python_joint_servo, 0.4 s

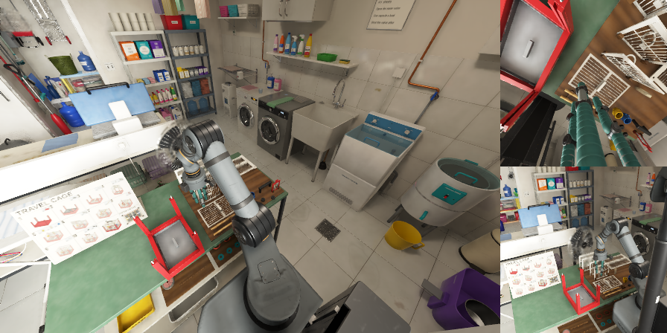R joints 21 -26 37 104 -11 46 -86, 578 -17 181, -1 1 -100, 98 -19 -1, 40. Torso joints 888. Base. Camera 6 117 889, 59 -47 -66, -62 -78 0
arm.servo_j([0.361, -0.458, 0.643, 1.811, -0.199, 0.809, -1.502])
arm.gripper.move(0.040)
torso.move(0.888)
base.move(0.000, 0.000, 0.000)

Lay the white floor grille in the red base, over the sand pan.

arm.servo_j([0.412, -0.379, 0.859, 1.763, -0.155, 0.602, -1.329])
